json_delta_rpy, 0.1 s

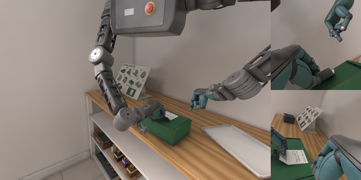R -6 -260 938, 2 35 -94, 74 62 25, 0, tips 21 44 80, 17 48 125, 7 44 74, -10 41 66. L -42 -134 882, 75 -19 -64, -63 12 -77, 0, tips 15 -42 123, 22 -52 125, 6 -52 125, -10 -43 55. Base. Camera -604 -367 1185, 78 55 -29, 58 -81 3

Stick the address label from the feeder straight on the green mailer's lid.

{"right": {"position": {"x": 3.9, "y": 9.9, "z": -3.5}}}
